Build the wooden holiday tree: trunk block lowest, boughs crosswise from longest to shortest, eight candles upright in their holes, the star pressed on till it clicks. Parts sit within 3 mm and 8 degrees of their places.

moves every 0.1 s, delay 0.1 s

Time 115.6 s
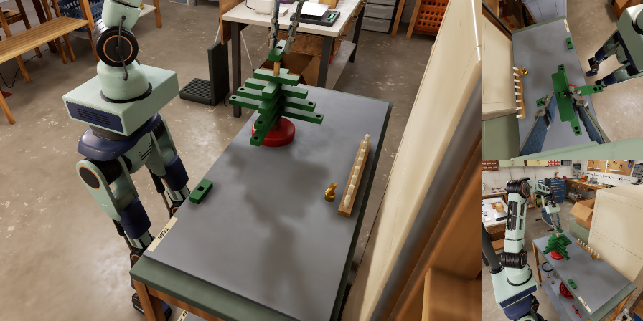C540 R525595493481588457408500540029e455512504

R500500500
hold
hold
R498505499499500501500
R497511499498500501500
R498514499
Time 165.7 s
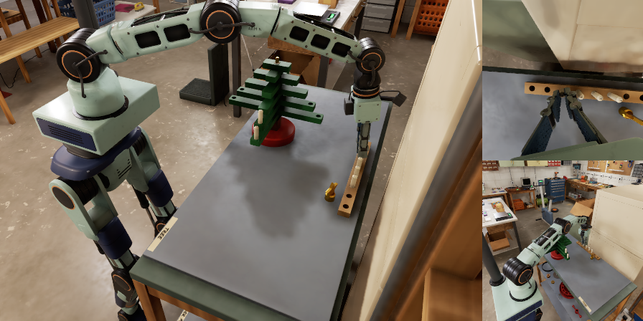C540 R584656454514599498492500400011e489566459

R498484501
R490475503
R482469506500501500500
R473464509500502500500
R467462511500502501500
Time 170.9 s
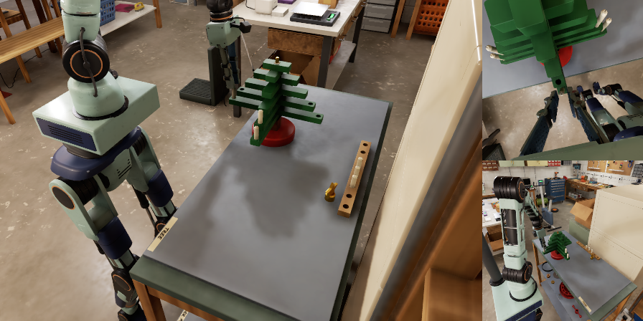C540 R493624503513599494461500408022e420502473

R517462468
R521464466
R526469465
R533477465
R537486465
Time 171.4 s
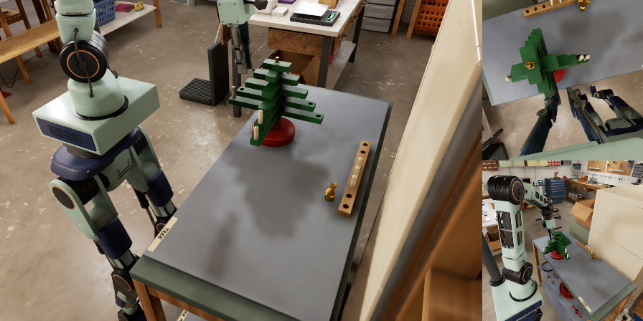C540 R504604485513599494460500408022e418501469

R542495467
R544501469
R546507471
R546512473
R545517476e541518499
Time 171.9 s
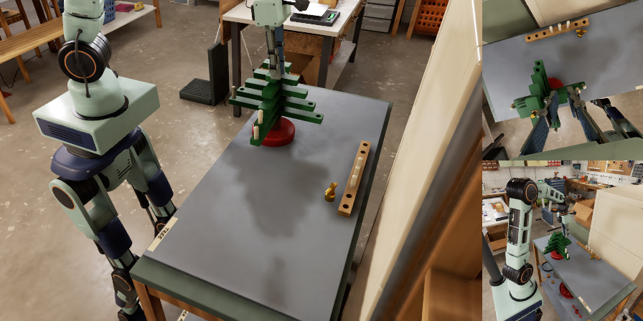C540 R527604468512599494460499408023e439508467

R544521477
R543525480
R543528480
R542530481
R541532483500500498500
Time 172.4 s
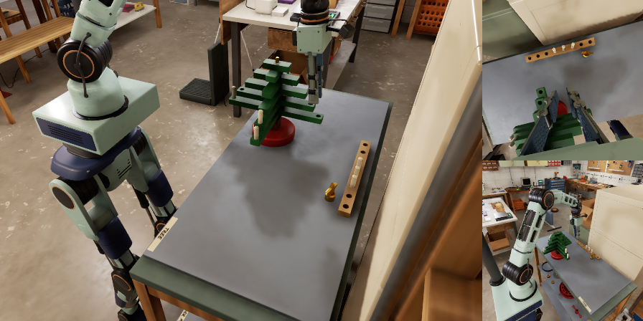C540 R551616456511599494460499408022e462522464

R539534485
R539536486
R539537486
R537536486
R531533489
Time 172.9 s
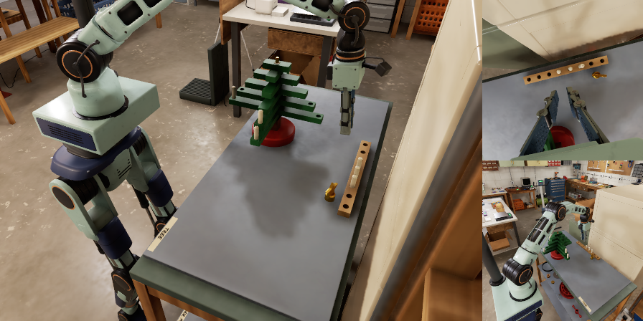C540 R572635448512599494461499408022e481546460

R525529491
R518521494
R511514497
R505507499
hold
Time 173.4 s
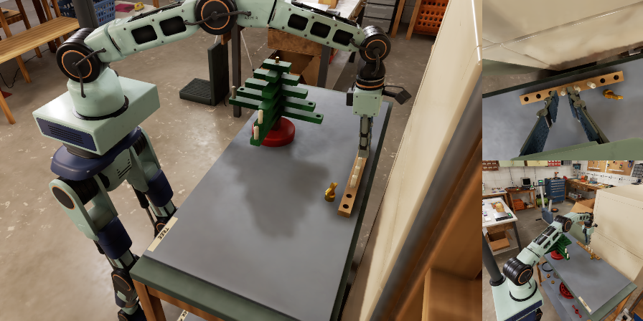C540 R582647444512599494461500408022e487562457

hold
hold
hold
R500507501
R500513501
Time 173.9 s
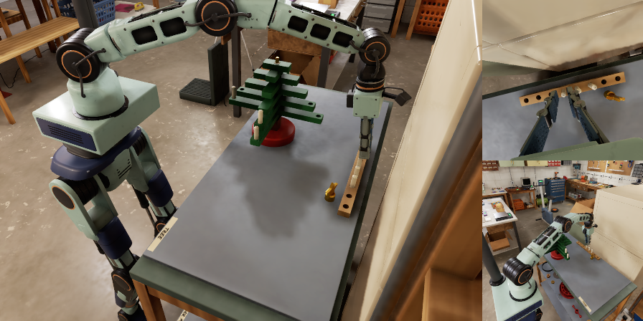C540 R582647444513599494461500408022e487561457

R500516500
R500515500
R500512500
R500510500
hold
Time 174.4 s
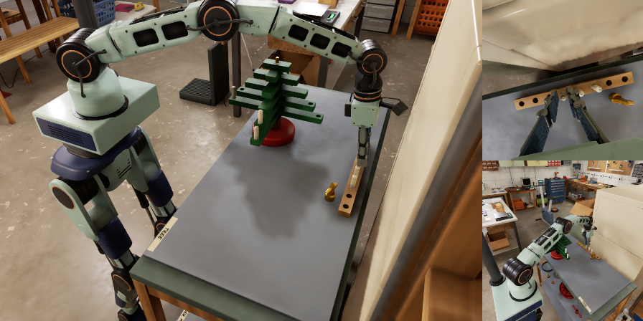C540 R582655444513599494461500408022e488565457

R500501500
R500499500500500500486
hold
hold
hold
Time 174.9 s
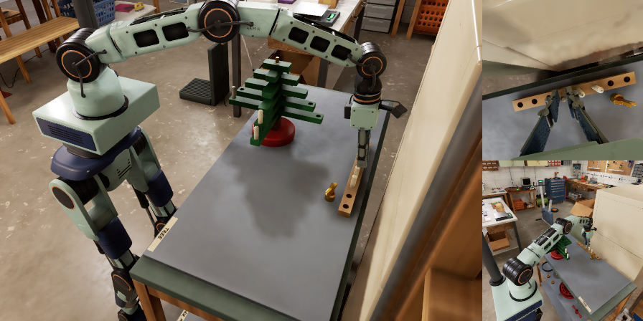C540 R582656444513599494461500408012e488565457

R500499500
R500493500
R500485501500500500496
R497475505
R492469510
